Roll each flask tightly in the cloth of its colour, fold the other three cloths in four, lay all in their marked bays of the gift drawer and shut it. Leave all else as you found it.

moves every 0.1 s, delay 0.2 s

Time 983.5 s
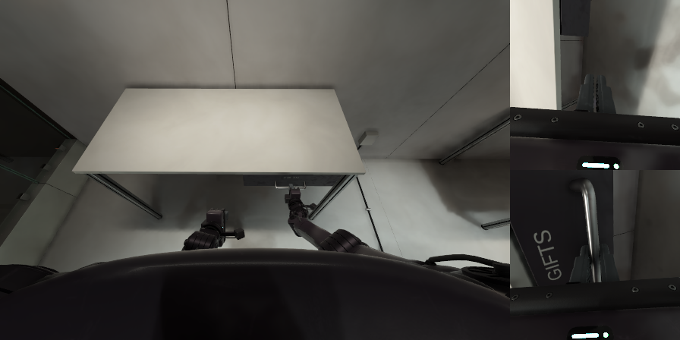C558 R549718361501544590500590456012e554619265 L473663303513576563500564423003e408605205 E500558

R500501508e493494514
R500501510e494493515
R500501511
R501501501500500500500
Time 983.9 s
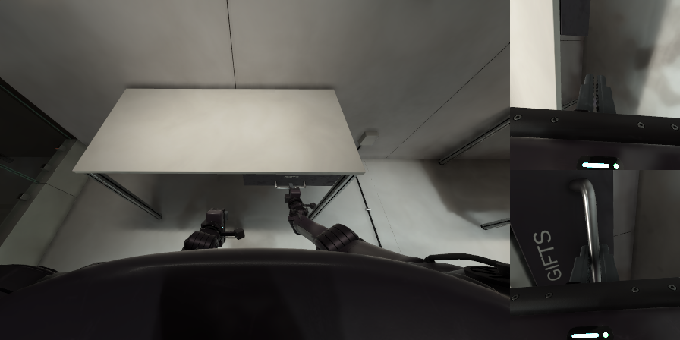C558 R550719362501544590500590456012e552617269 L473663304513576564500564423003e408606206 E500558

R501500500500500500500
hold
hold
hold
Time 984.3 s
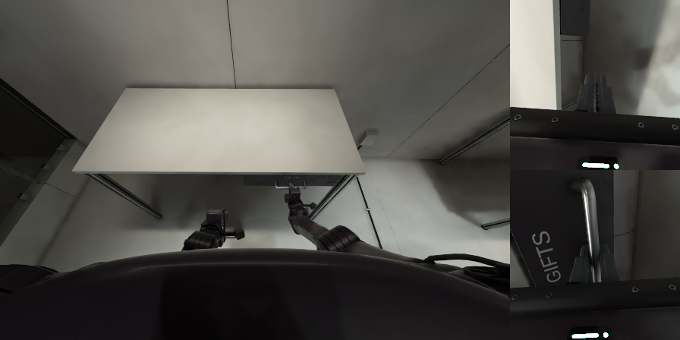C558 R549719361501544590500590456012e553618265 L473663303513576563500564423003e408605204 E500558

hold
R500500500500500500500
hold
hold
hold
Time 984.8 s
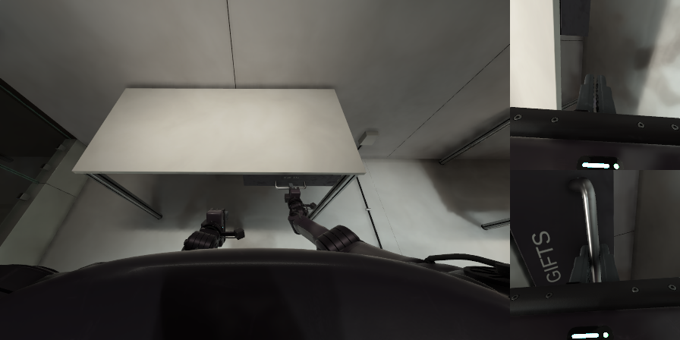C558 R549719361501544590500590456012e553618266 L473663303513576563500564423003e408605204 E500558

R501500499500500500524
hold
hold
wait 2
R500498500
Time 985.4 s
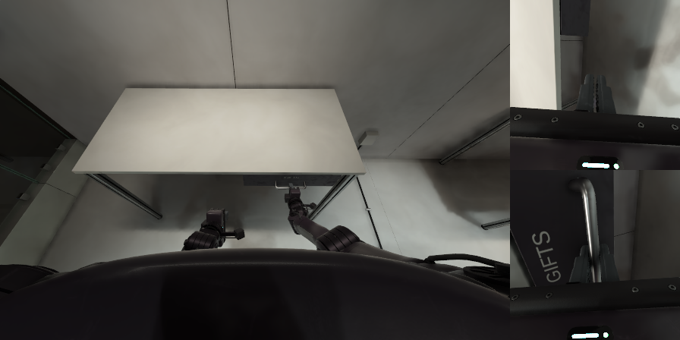C558 R549719361501544590500590456013e553618265 L473663303513576563500564423003e408605204 E500558

hold
hold
hold
hold
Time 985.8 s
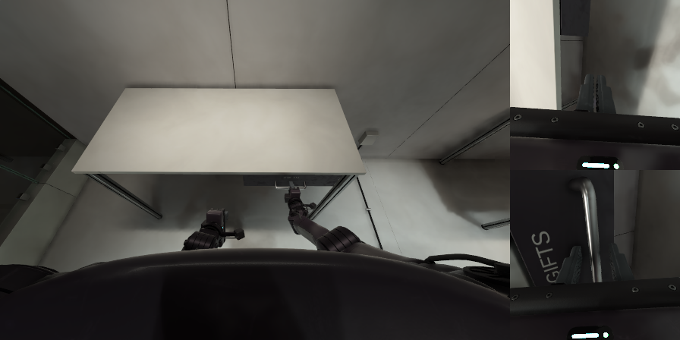C558 R549719361501544590500590456036e553618264 L473663303513576563500564423003e408605204 E500558

hold
hold
R501498498
R500497495
R499495490
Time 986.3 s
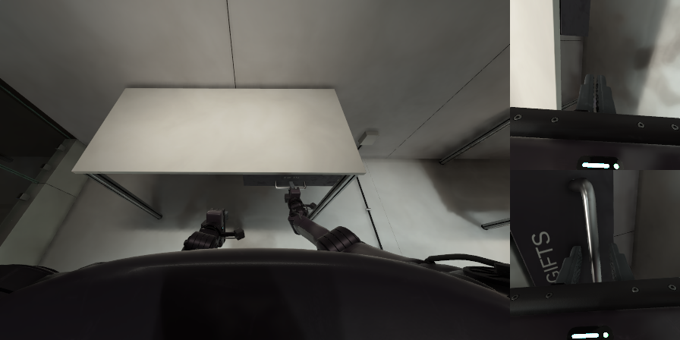C558 R549719361501545590500590455036e554619264 L473663303513576563500564423003e408605204 E500558

R499493486500500500500
R500491482
R500489480
R500488478
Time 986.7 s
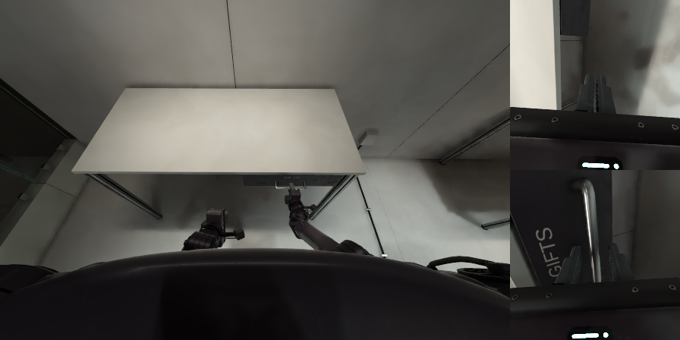C558 R549717356501545589500589455036e561622251 L473663303513576563500564423003e408605204 E500558

R500488478500500500500
R500488478498500500500
R501488478497500500500
R501488478497499500500
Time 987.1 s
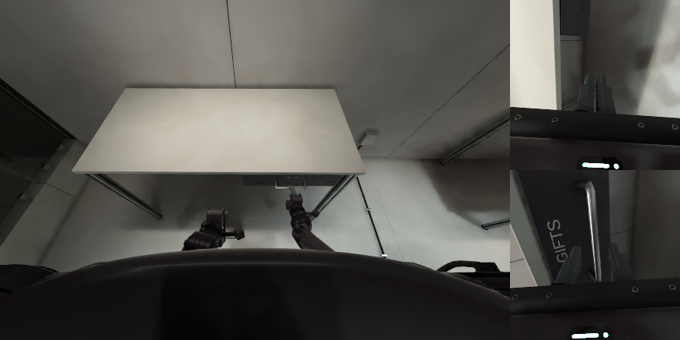C558 R549712347501546589500589454036e569622238 L473663303513576563500564423003e408605204 E500558

R501488478497499500500
R501487479496500500500
R501487479496500501500
R501487479497500501500
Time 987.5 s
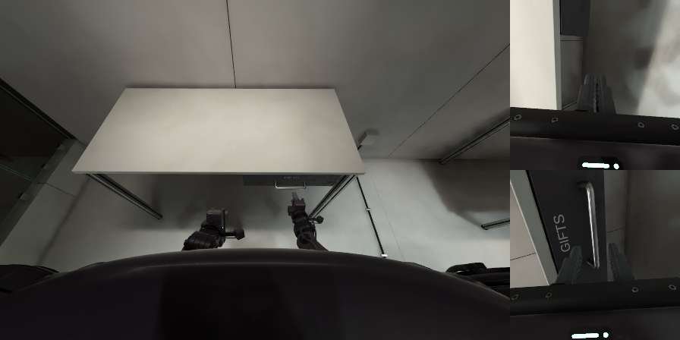C558 R549706337500551586500586449036e577620227 L473663303513576563500564423003e408605204 E500558

R502487479497500500500
R502487479496500500500
R502487479496500500500e516490486
R502487479497500500500
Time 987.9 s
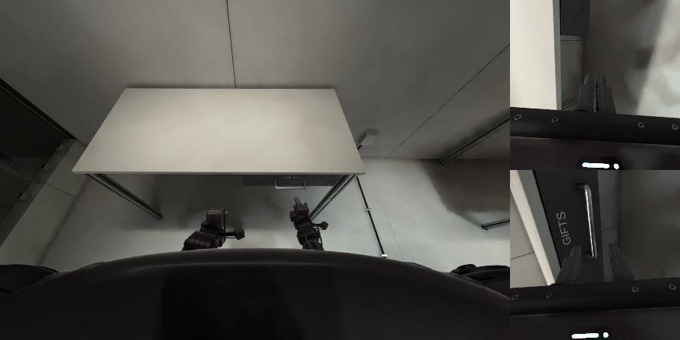C558 R550700328500556583500583444036e584616219 L473663303513576563500564423003e408605204 E500558

R503486480497500500500
R503486480496500500500
R502487481496500500500
R502488484497500500500
